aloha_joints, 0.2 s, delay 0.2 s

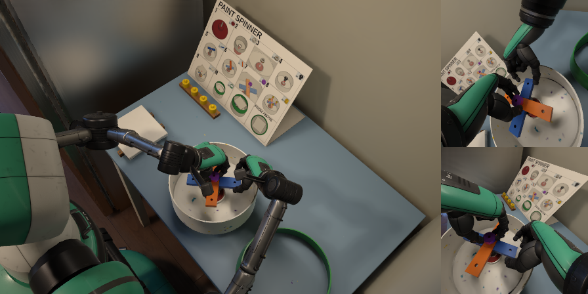R joints 41 23 -17 96 71 -93 -3, 492 -91 139, -33 33 -88, 70 71 0, 27, tips 15 18 124, 15 76 126, 6 43 74, -10 40 66, -21 39 60. L joints 59 10 -59 112 20 -111 64, 445 -47 154, 2 1 -100, -100 0 -2, 21, tips 16 -29 124, 24 -66 125, 6 -64 125, -10 -43 56, -22 -42 51. Torso joints 278. Base. Camera 131 -439 1096, 35 40 -85, 77 -64 1
[1.033, 0.181, -1.029, 1.963, 0.354, -1.943, 1.125, 0.22, 0.016, -0.029, 0.124, 0.024, -0.066, 0.125, 0.006, -0.064, 0.125, -0.010, -0.043, 0.056, -0.022, -0.042, 0.051, 0.719, 0.405, -0.292, 1.679, 1.233, -1.623, -0.047, 0.28, 0.015, 0.018, 0.124, 0.015, 0.076, 0.126, 0.006, 0.043, 0.074, -0.010, 0.040, 0.066, -0.021, 0.039, 0.060, 0.278, 0.000, 0.000, 0.000]

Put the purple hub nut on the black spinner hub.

[1.079, 0.215, -1.085, 1.954, 0.412, -1.911, 1.180, 0.06, 0.017, -0.048, 0.119, 0.023, -0.057, 0.123, 0.006, -0.056, 0.122, -0.010, -0.043, 0.056, -0.021, -0.042, 0.051, 0.683, 0.405, -0.298, 1.678, 1.221, -1.595, -0.070, 0.28, 0.015, 0.018, 0.124, 0.015, 0.076, 0.126, 0.006, 0.044, 0.073, -0.010, 0.040, 0.065, -0.021, 0.039, 0.060, 0.278, 0.000, 0.000, 0.000]
